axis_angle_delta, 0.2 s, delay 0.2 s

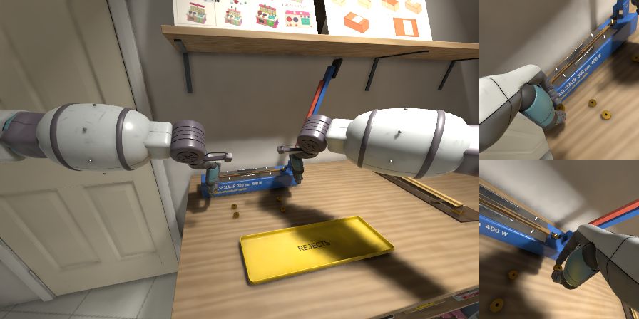R 865 -74 100, 5 -15 -99, 99 17 2, 6, tips 22 39 153, 24 75 155, 9 56 78. L 709 231 98, 0 0 -100, -99 -17 0, 5, tips 21 -40 153, 24 -76 154, 9 -55 79. Base. Head 14 26. Camera 263 22 453, 87 22 -44, 24 -97 0

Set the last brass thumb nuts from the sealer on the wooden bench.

right position: -2.3 -1.3 -6.3; rotation: -0.09 0.42 -0.90 4.0; gripper: 0.0; thumb: 0.3 1.6 -0.5; index: 0.3 -1.7 -0.6; middle: 0.0 0.0 0.0
left position: -2.3 -1.3 -6.3; rotation: -0.06 0.40 -0.92 3.4; gripper: 0.0; thumb: 0.3 -1.6 -0.5; index: 0.2 1.4 -0.5; middle: 0.0 0.0 0.0
base: 0.0 0.0 0.0
